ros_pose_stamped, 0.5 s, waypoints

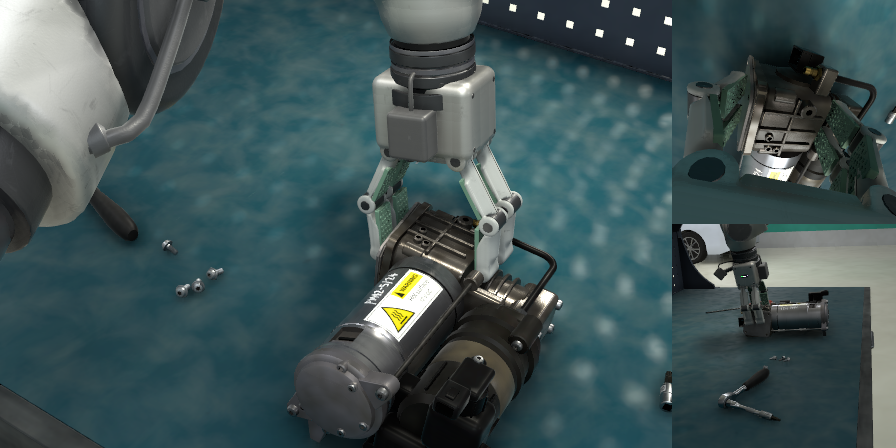R 696 502 65, 7 -20 -98, 74 -64 19, 80. Camera 475 -115 576, 17 78 -61, 98 -19 3
pose: {position: {x: 0.6963, y: 0.5016, z: 0.0650}, orientation: {x: 0.907, y: 0.408, z: -0.007, w: 0.106}}
gripper: {position: 0.0796}

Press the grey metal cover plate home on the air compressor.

pose: {position: {x: 0.6937, y: 0.4996, z: 0.0659}, orientation: {x: 0.911, y: 0.400, z: 0.036, w: 0.089}}
gripper: {position: 0.0790}
